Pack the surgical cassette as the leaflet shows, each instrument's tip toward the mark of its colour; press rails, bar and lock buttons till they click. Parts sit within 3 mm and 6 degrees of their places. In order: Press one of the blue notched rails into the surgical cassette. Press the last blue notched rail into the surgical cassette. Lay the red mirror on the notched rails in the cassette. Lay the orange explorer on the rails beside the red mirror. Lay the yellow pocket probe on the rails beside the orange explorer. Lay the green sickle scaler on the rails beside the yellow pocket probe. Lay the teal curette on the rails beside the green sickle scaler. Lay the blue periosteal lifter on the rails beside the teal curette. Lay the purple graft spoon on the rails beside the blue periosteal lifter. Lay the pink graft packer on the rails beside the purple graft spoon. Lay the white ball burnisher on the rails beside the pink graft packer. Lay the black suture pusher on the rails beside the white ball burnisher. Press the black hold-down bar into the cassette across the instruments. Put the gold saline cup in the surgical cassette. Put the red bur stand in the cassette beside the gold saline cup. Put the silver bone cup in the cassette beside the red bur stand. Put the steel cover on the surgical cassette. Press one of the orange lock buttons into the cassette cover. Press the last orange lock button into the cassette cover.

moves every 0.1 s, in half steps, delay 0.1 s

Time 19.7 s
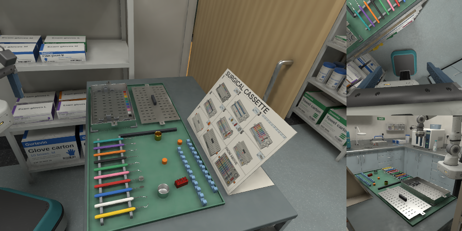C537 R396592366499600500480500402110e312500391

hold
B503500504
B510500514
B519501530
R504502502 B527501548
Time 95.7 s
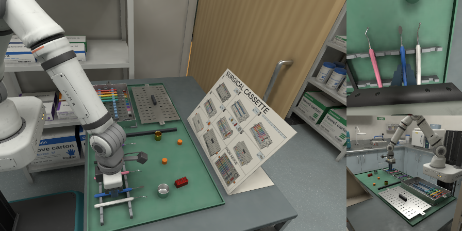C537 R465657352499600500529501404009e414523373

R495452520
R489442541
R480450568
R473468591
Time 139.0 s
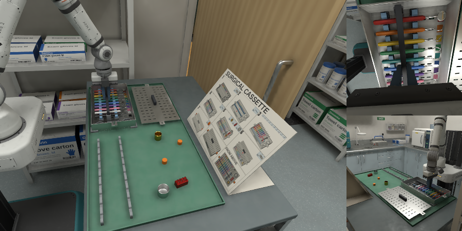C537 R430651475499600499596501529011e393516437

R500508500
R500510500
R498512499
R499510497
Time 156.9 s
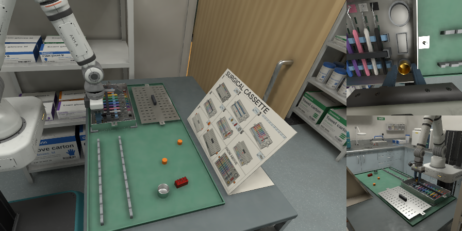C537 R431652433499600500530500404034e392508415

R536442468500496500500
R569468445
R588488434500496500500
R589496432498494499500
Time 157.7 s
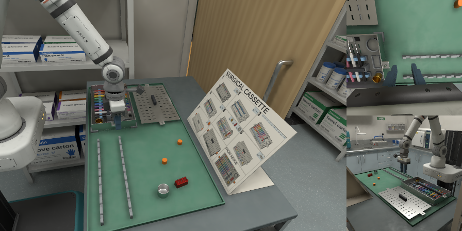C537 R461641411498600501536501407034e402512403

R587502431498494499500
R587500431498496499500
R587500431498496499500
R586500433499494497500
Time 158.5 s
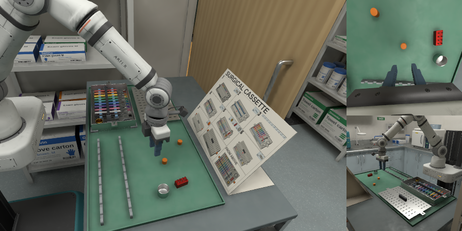C537 R496641383499600500543501410034e422526391

R584508434499496497500
R577514440498496499500
R554524458498496499500
R532528476
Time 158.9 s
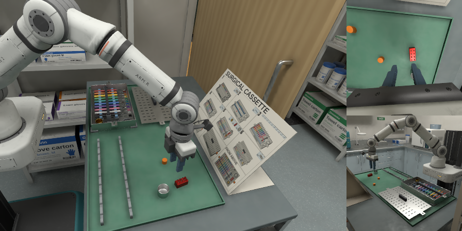C537 R516644368499600500547501411034e436543383

R513522491
R504514497
hold
hold
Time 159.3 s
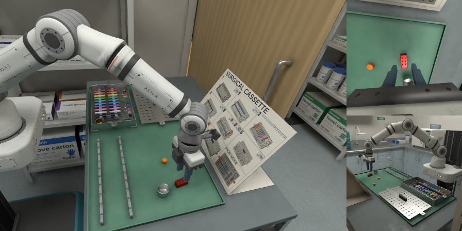C537 R519648366499600500547500412034e438546382

hold
hold
R500510500
R500522500
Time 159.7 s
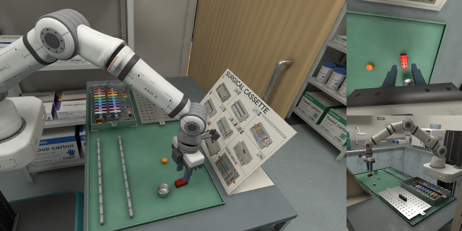C537 R519649366499600500547500412034e438546382

R500536500
R500544500502498501500
R499538502
R500524500500500500500
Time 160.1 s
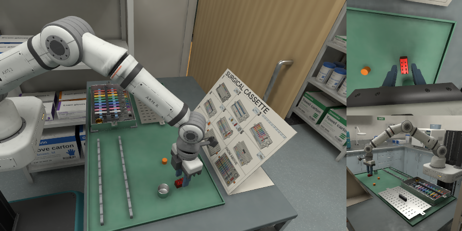C537 R518657366499600501548501412034e440549381

R500510500
hold
hold
R500498500500500500466
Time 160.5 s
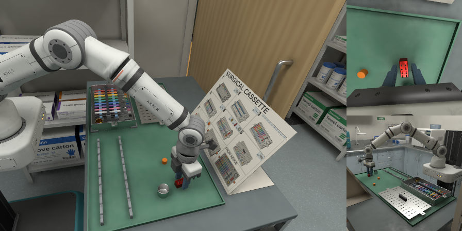C537 R519659366499600500548501412034e441551381

hold
hold
hold
hold
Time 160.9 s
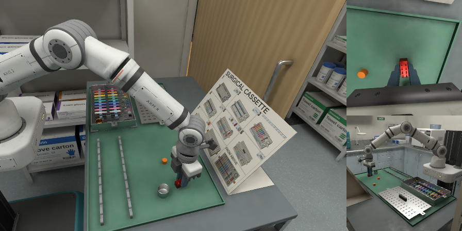C537 R519659366499600500548501412019e441551381

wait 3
R500486500
R497470501
R492442507500502500500
R483422516500504500500
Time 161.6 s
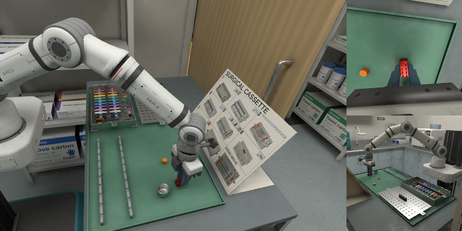C537 R518654366499600500547501412019e439547382

R463422535500504500500
R444436555500506500500
R431460568500506500500
R424480574499504502500
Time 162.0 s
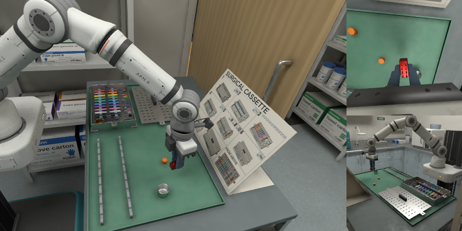C537 R509639375500600500544500410019e428532388

R420494577501504503500
R421498579502506501500
R422498577500506500500
R420498577500506500500
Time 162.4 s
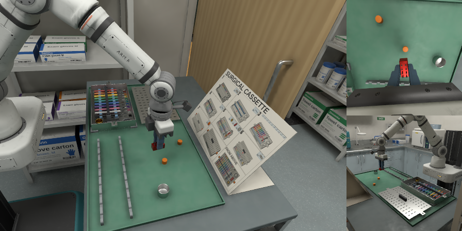C537 R492638392499600500540500408019e417521396

R420500577502506501500
R422500577501504503500
R422498577501504503500
R422500577502506501500
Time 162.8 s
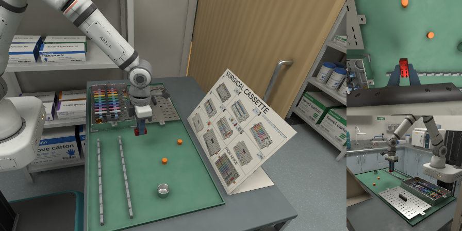C537 R475638409499600499537500407019e406514404

R420500577500506500500
R422500577500506500500
R423506576502504501500
R426518573502504501500
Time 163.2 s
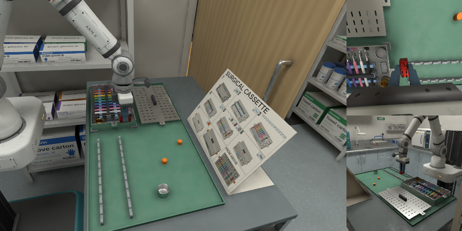C537 R458638426499600499532499405019e396509410

R439540561502506501500
R455560547
R476562526502502501500
R494550508
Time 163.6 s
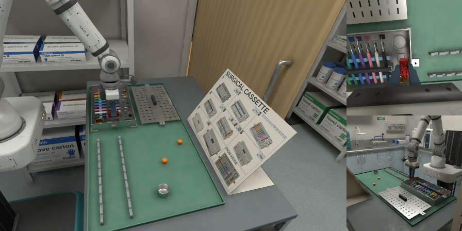C537 R445648437499600499530500405019e399512417

R500532500
R500516500
R500506500
hold
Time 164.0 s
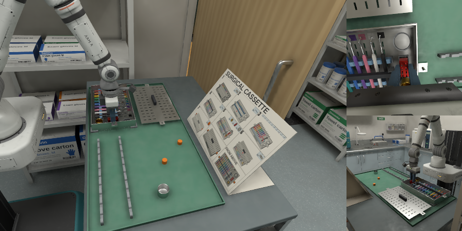C537 R445654438499600500529500404019e402514419

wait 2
R500500500
R500502500
R500504500
R500508500
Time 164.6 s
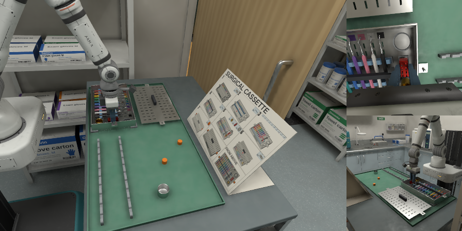C537 R445654438499600500529500404019e403514419

R498510499
R498512499
R500512500
R500508500
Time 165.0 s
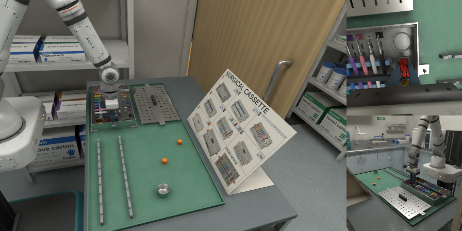C537 R445657438499600500529500404019e405516420

hold
R500500500
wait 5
R500500500500500500510
R500500500500500500505
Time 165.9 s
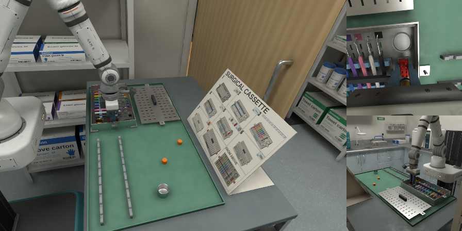C537 R445657438499600500529500404021e405516420

hold
hold
hold
hold
R500488500
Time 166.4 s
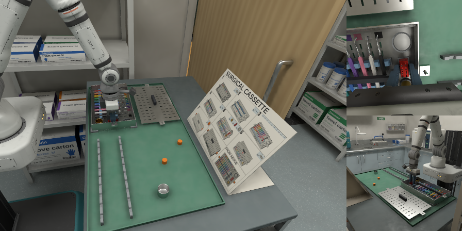C537 R445657438499600500529500404024e405516420

R498472499
R498446499
R500428496
R517430475500496500500
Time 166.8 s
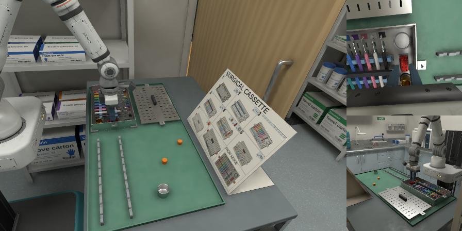C537 R445647437499600500529500404024e397511416

R535446451500492500530
R552470430500490500500
R558488417500490500500
R561496412500488500500
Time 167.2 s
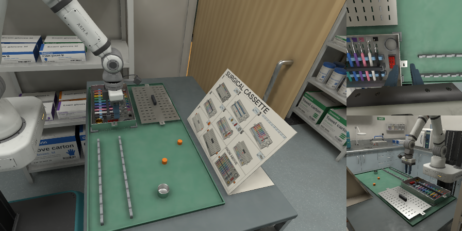C537 R455639424499600501536501407037e396509408

R563500413498488499500
R563500413498488499500
R561500412498488499500
R561500412498488499500
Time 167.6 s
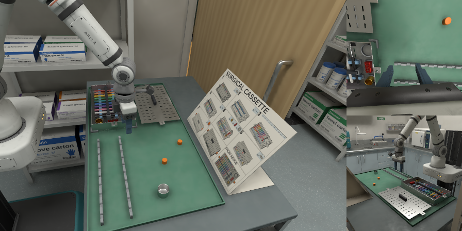C537 R468639405499600501544501410054e404513401

R563502413498488499500
R563502413498490499500
R560500414498490499500
R560500414498488499500
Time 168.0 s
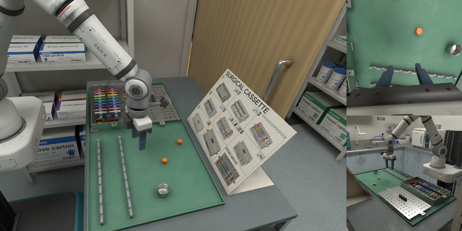C537 R481639388499600501551501414054e410517394

R562500415500488500500
R562502415500488500500
R560506414498488499500
R556518418498490499500
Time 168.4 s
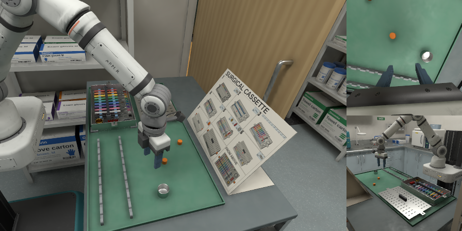C537 R496640367499600501560501420054e422527383

R551530429498490499500
R534536454
R515536478501496498500
R505526494
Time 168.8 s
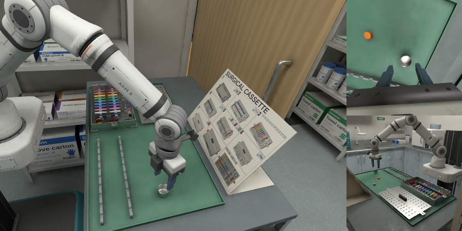C537 R503647356499600501564501423054e429536377

R501516498
R499506502498500499500
R499500502
hold
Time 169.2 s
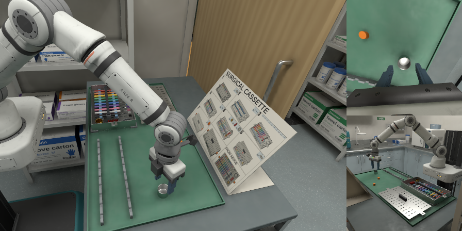C537 R503649356499600500564501423054e430536377

hold
R499518502
R499536502
R500544500
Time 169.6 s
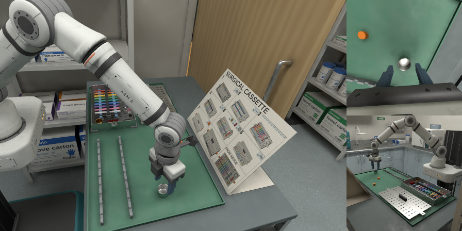C537 R503653356499600500564501423054e431538377

R500538500
R500520500
R500506500
hold
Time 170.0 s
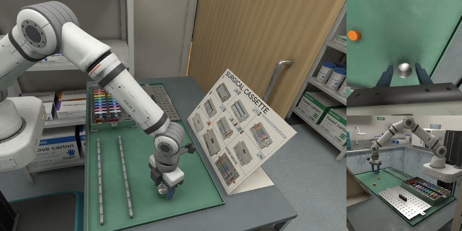C537 R503658356499600500564501423054e433541376

R498500499500500500460
R498500499500500500460
R500500500500500500460
R500498500500500500460
R500498500500500500460
R500500500500500500490
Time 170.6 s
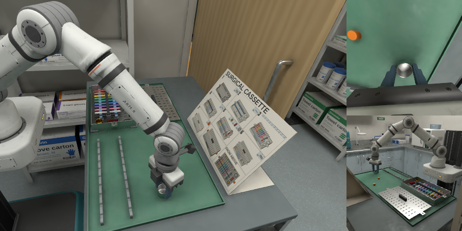C537 R503658356499600500564501423037e433541376

R500500500500500500490
R500500500500500500490
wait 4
R500486500
R499468502500498500500
R495440506500494500500
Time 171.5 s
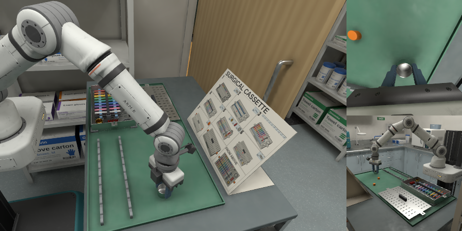C537 R503656356499600500564501423037e432539376

R489420517500490500500
R479416539500488500500
R467426562500486500500
R459448583500486500500
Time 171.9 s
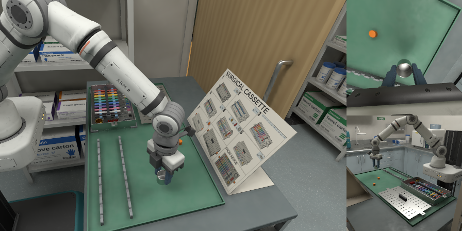C537 R500640362500600500570500428037e423528382

R454472593501486503500
R450490598501486503500
R450496598502484501500
R450498598500484500500
